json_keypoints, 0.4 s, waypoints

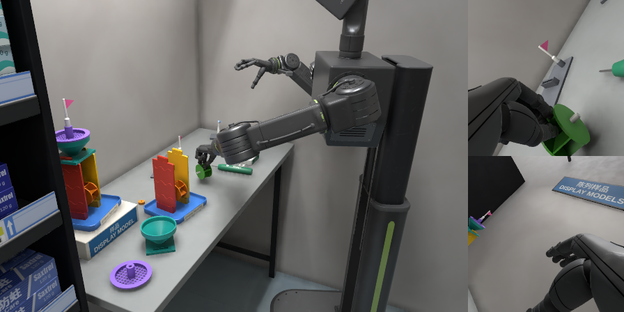R 352 -373 357, 69 32 -65, 59 27 76, 81, tips 13 -10 103, 18 89 104, 3 90 105, -11 90 102, -24 88 86. L 496 -163 71, 31 -8 -95, -66 70 -27, 0, tips 12 -34 104, 21 -44 105, 5 -45 106, -9 -34 53, -17 -33 48. Base. Camera 325 1114 675, 4 -91 -40, -100 -5 1
{"right": {"points": [268.7, -411.9, 434.5, 322.1, -386.6, 318.6, 381.1, -359.4, 395.4], "thumb": [12.5, -10.4, 103.3], "index": [17.7, 89.0, 104.3], "middle": [3.3, 89.6, 105.3], "ring": [-10.5, 89.9, 102.2], "little": [-23.7, 87.9, 85.7]}, "left": {"points": [458.9, -153.6, 184.6, 489.4, -155.8, 68.2, 502.7, -169.7, 73.6], "thumb": [12.1, -34.2, 104.5], "index": [20.6, -44.4, 105.3], "middle": [4.9, -44.9, 105.9], "ring": [-8.5, -33.8, 52.8], "little": [-17.5, -32.7, 47.7]}, "base": [0.0, 0.0, 0.000]}

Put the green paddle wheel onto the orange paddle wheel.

{"right": {"points": [268.6, -411.8, 434.5, 322.0, -386.5, 318.6, 381.0, -359.3, 395.4], "ring": [-10.6, 89.9, 102.2]}, "left": {"points": [459.4, -153.6, 186.7, 489.8, -155.8, 70.2, 503.1, -169.8, 75.6], "thumb": [13.1, -44.1, 102.3], "index": [19.5, -40.2, 103.8], "middle": [4.6, -39.0, 103.4], "ring": [-8.4, -33.7, 49.8], "little": [-17.4, -32.8, 44.5]}, "base": [0.0, -0.1, 0.000]}
